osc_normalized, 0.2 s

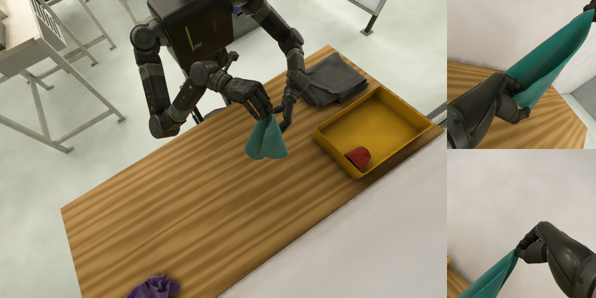R 552 -48 1264, 72 26 -65, 61 22 76, 0, tips 15 39 125, 18 52 126, 4 51 125, -12 47 122, -27 49 109. L 492 4 1039, -17 -94 -31, -98 18 0, 32, tips 15 -24 124, 21 -70 125, 4 -71 125, -12 -71 122, -27 -73 109. Base. Camera 813 -283 1786, -41 11 -91, 53 84 -14

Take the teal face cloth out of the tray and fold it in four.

[0.000, 0.000, 0.000, 0.000, 0.000, 0.000, 1.00, 0.000, 0.000, 0.000, 0.000, 0.000, 0.000, 0.000, 0.000, 0.000, 0.000, 0.000, 0.000, 0.000, 0.000, 0.000, 0.000, 0.000, 0.000, 0.000, 0.000, 0.000, 0.34, 0.000, 0.000, 0.000, 0.000, 0.000, 0.000, 0.000, 0.000, 0.000, 0.000, 0.000, 0.000, 0.000, 0.000, 0.000, 0.000, 0.000, 0.000]
